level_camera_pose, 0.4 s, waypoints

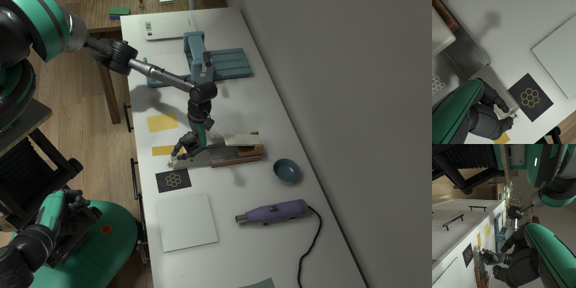R -237 737 362, 63 64 44, -50 -10 86, 14, tips 15 26 125, 15 67 125, 6 43 74, -10 40 66, -21 39 60. L -63 911 643, -73 62 -30, -65 -76 1, 0, tips 15 -35 124, 16 -58 125, 5 -40 64, -10 -38 59, -21 -38 54. Camera 1815, 5 80 60, 100 -6 0
R441684340563564544450490586014t500500500i500500500m500500500r500500500l500500500 L484728411427562470435424501000t500500500i500500500m500500500r500500500l500500500

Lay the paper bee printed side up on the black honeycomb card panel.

L484728410427562470435424501000i500498500m500499501l501499501
